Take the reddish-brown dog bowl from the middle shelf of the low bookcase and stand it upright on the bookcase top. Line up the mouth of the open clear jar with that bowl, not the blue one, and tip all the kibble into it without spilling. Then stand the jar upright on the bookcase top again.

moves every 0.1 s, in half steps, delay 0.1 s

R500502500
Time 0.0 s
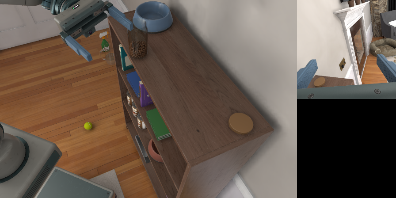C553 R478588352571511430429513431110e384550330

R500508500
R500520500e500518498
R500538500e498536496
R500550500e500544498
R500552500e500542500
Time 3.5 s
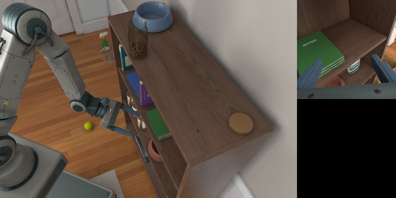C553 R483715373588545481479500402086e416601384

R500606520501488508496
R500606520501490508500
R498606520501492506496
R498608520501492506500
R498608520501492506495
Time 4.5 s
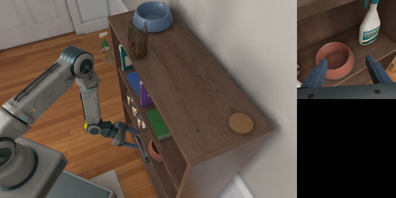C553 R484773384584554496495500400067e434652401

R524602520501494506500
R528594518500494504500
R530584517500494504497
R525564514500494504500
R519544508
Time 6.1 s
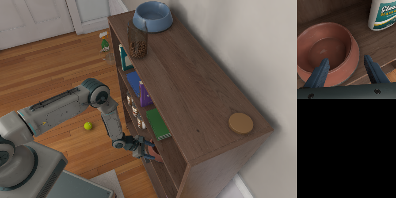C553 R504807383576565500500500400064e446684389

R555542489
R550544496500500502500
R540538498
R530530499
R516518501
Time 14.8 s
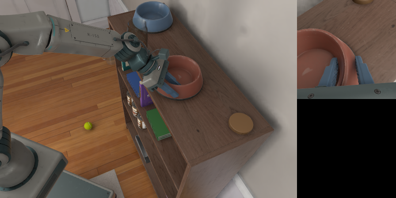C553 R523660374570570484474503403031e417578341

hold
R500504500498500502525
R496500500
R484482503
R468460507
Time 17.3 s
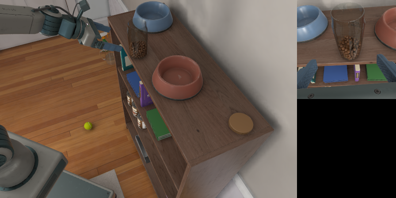C553 R467642421574558535543500410110e383569332

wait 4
R500504500
hold
hold
hold
R525516510500508498500
R550532520500516498500
R565544528500518500500
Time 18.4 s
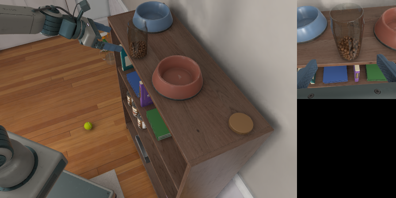C553 R469643421575557533541500409110e386570334

R565542526500518500500
R560540521500512500500
R556540517502506500500e555520529
R547534514
R537528509
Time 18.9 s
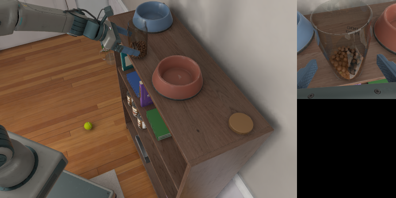C553 R485654428578558523529500404110e404575347

R519516506
hold
hold
R498502500500500500460
R500504500500500500460
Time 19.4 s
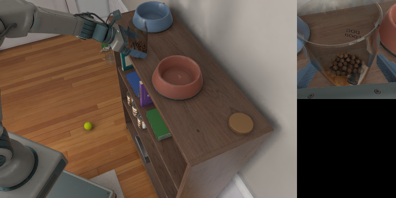C553 R490657429578557524528500404110e409577349

R500504500500500500460
R500504500498500500490
R500502500498500500490
R500494500500500500490
R500482498
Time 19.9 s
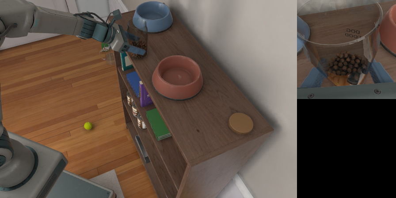C553 R490657429578558523528500404072e409577349

R500464498
R498458500
R498472500
hold
R500500500
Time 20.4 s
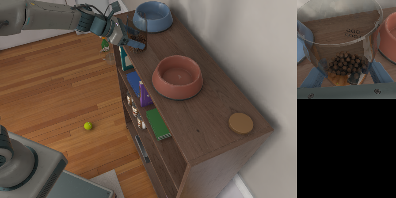C553 R490649429578558523528500404072e406576347

hold
hold
hold
R510500503506506503500
R519496508513514509500
R527496512517518513500
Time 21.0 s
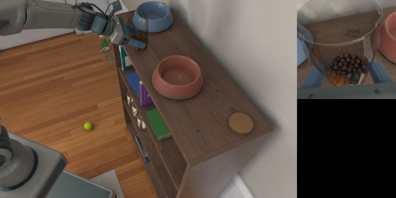C553 R491649429578558523527502404072e406576347

R529496515521522514500
R531494515523524516500
R531494515523524516500
R533494515523524516500
R531494515523522516500
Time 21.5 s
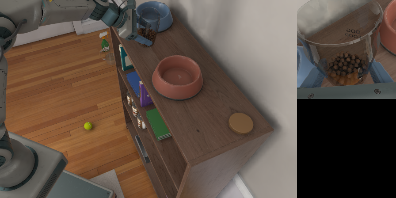C553 R500647434573565519502526403072e413579351

R531494515523522516500
R529494513525520514500
R527496508527518514500
R524498502529516515500
R522498498531512515500
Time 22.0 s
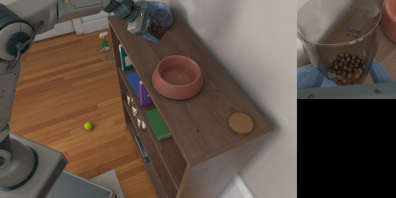C553 R508646437568571520480544412072e420584353

R520498494531510513500
R519498490533508511500
R517498488535508511500
R517498486535508511500
R517498486533508509500
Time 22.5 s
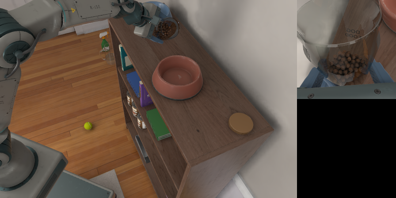C553 R514645435561569538464567435072e423583347

R517498484533508509500
R515496485535508509500
R517494484535508509500
R515492485535508509500
R515492485535508507500
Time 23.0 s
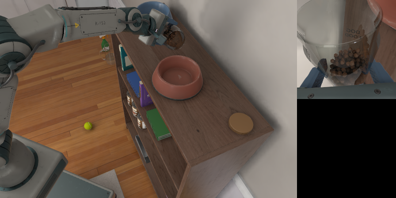C553 R518643431560561552454579460072e425582340

R513490485535508505500
R513488487535508505500
R513484487535508505500
R511486487533506505500
R507488489526506504500
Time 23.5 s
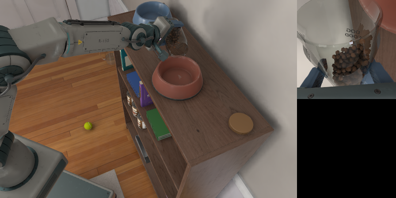C553 R523639427562543566447585494072e426582332

R507490491522506502500
R505490492520504502500
R505490490518504502500
R505486490518504502500
R503486492518504500500
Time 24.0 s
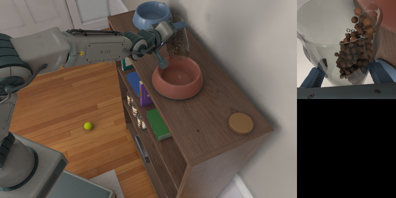C553 R524636424564532570446583513072e428583327

R505486488518504500500
R505486488518504500500
R505486488518504500500e494496497
R503488490518504500500e494496499
R503488488518504500500e497498492
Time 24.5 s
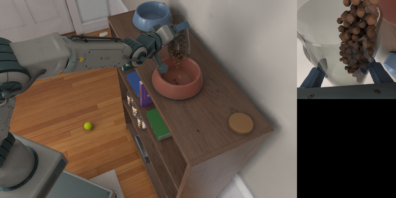C553 R526631421567519572446578531072e428583324

R505488486518506500500e499500490
R505488486518506500500e499500490
R503486486518504500500e497498492
R503484484518504498500e497498492
R503484484518504498500
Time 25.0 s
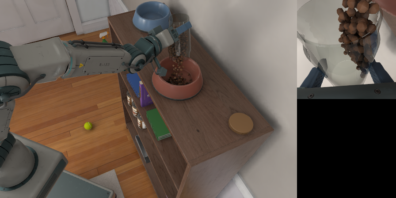C553 R527627417571506570447571546072e428583322

R503486484518504500500
R503484484518504500500
R503484484518504498500
R503484484518504498500
R503486484516504499500
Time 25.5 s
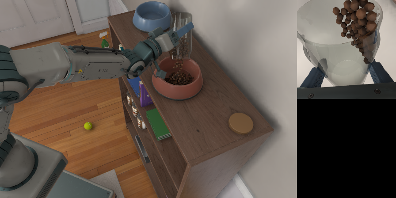C553 R528623412574494567450563560072e429583320

R501492490510502499500
hold
hold
hold
hold
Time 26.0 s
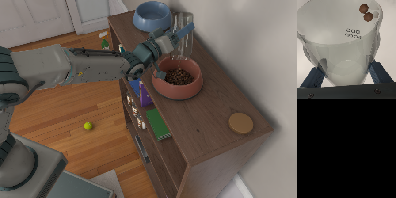C553 R528621410574489566451559565072e429583319

hold
hold
hold
hold
hold
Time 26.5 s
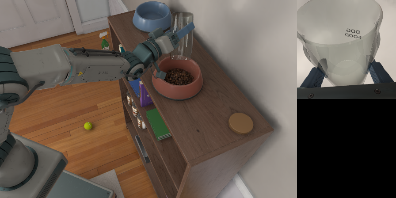C553 R528621410574489566451559564072e429583319

hold
R497508508490498501500
R496514518480496500500
R494518527472494500500
R493522531468492501500
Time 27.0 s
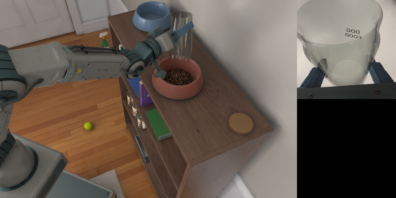C553 R528623413573496568450565557072e428583320

R492522529464492501500
R492524529464492501500
R490526527464492499500
R490526525464492499500
R490526521464492497500
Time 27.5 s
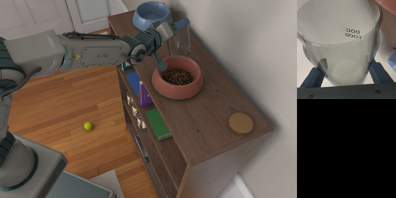C553 R526629421567520571446579529072e426582324

R488526521464492497500
R488526521464492497500
R488526519464492497500
R487524517465492495500
R487520517465492495500
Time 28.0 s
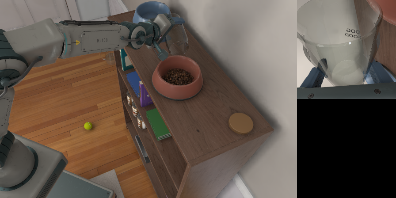C553 R522636427562542566447585495072e426582330

R483518518463492495500
R483516518463492493500
R483514516465492491500
R483514516465492493500
R483514514465492493500
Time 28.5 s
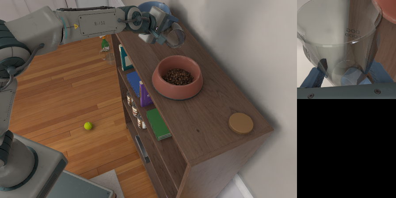C553 R518640431560559554454581463072e425582336

R483514512465492491500
R481512510467490489500
R481512508467490489500
R480512502467490487500
R478512500467490487500
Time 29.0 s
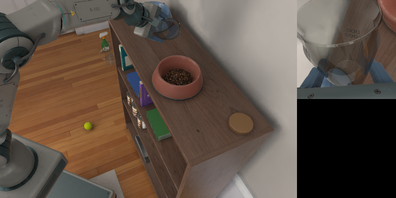C553 R513643434562569538466567435072e424583343

R476510496469490485500
R476510496469490485500
R475510494469490485500
R477510494469490485500
R477510494469488485500
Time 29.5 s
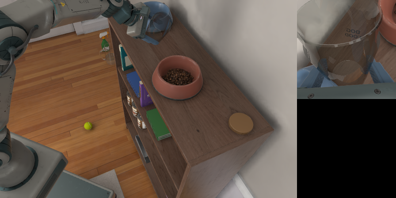C553 R507645433568569524482548414072e420581348

R477510494469488485500
R475510494469488485500
R476508496469490485500
R476508496469490485500
R478508496471490485500
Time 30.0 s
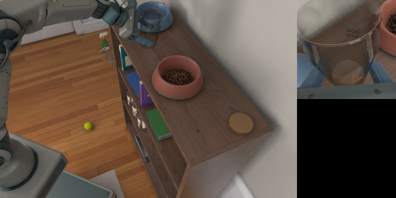C553 R501647432575565513496524403072e416581351

R480512496475490486500
R484518495479492488500
R490528497485496493500
R494536499492498497500
R496540500496498498500
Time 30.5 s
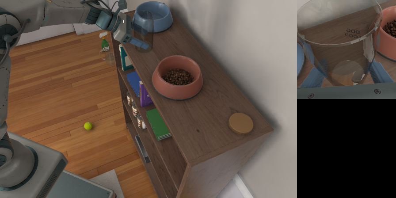C553 R496652431581558505506501400072e414581355

R498536500
R500522500
hold
hold
R500504500500500500538
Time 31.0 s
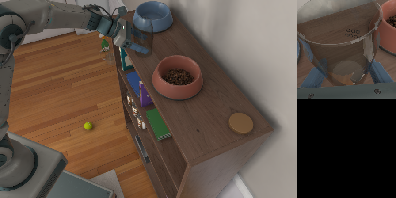C553 R496657431582557505507500400072e415582357

R498500500
R482488498
R459474496
R441462495
R433456496
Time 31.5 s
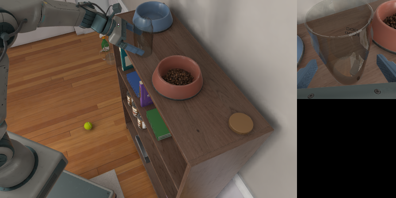C553 R490653430582557506507500400110e412580355

R427452494
R425450493
R431454494
R441462495
R456472498
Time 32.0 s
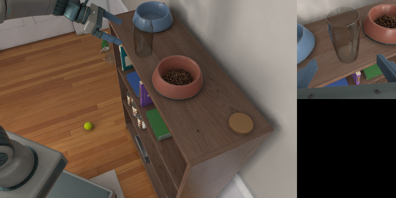C553 R472641429582557506507500400110e399574348

R470480499
R486490499
hold
R500502500
hold
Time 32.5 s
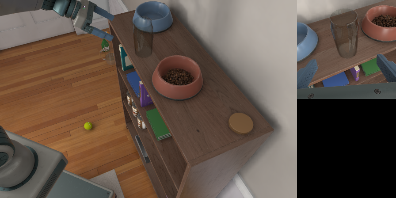C553 R465636429582557506507500400110e395573345

hold
hold
hold
hold
hold
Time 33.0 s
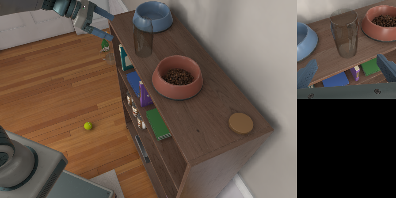C553 R465636429582557505507500400110e395573345

hold
hold
hold
hold
hold
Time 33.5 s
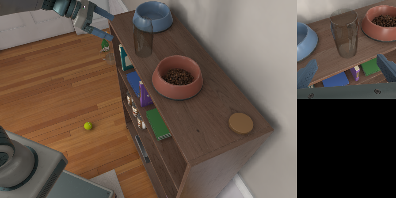C553 R465636429582557505507500400110e395573345

done
